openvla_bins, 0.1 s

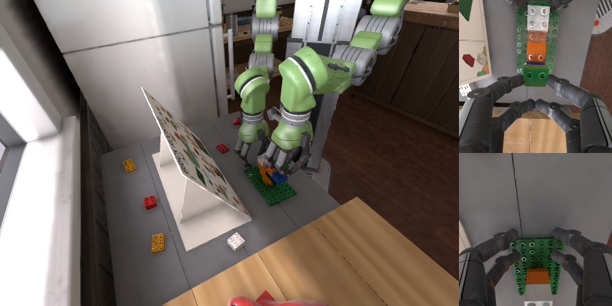R 86 20 762, 10 80 60, 90 -33 29, 46, tips 18 -31 147, 18 31 147, -18 31 147, -18 -30 146. L 151 37 595, 5 74 67, 88 -34 32, 26, tips 19 21 147, 18 -22 146, -18 -7 142, -18 7 142. Base. Camera 559, -5 -75 -66

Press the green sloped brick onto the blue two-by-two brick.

128 132 132 128 128 128 93 128 128 128 128 128 128 128 128 128 128 128 128 128 128 128 128 128 128 22 128 128 128 128 128 128 128 128 128 128 128 128 128 128 128
